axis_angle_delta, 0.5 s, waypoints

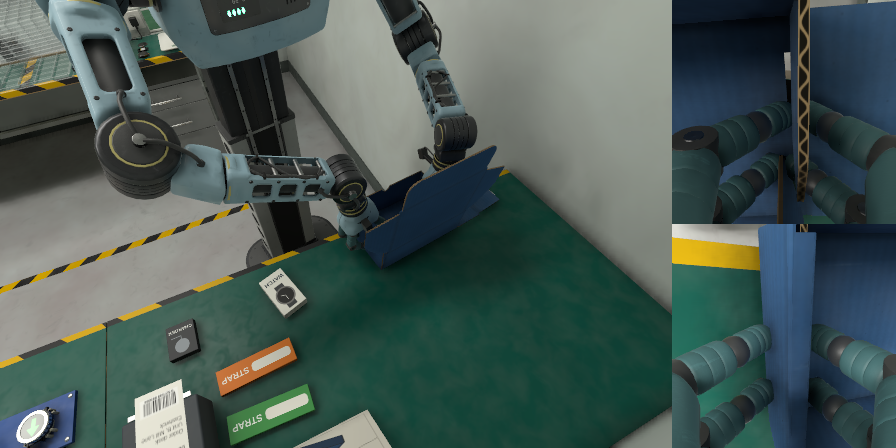R 386 35 42, 2 24 -97, 6 97 24, 16, tips 19 -13 129, 19 19 130, -19 19 130, -19 -13 129. L 396 250 19, 0 0 -100, 14 99 0, 0, tips 18 13 130, 19 -1 129, -19 -7 130, -19 7 130. Base. Camera 724 -239 659, -53 31 -79, 56 83 -5

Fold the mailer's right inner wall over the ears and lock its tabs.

right position: 0.0 0.0 0.2; rotation: 1.00 -0.06 -0.01 3.4; gripper: 0.0; thumb: 0.0 1.0 -0.4; index: 0.0 -2.1 -0.8; middle: 0.0 -2.1 -0.8; ring: 0.0 1.8 -0.8
left position: 0.0 0.0 0.0; rotation: -0.51 0.58 -0.63 0.1; thumb: 0.0 -1.1 -0.4; index: 0.0 1.2 -0.6; middle: 0.0 1.6 -0.8; ring: 0.0 -1.8 -0.9
base: 0.0 0.0 0.0
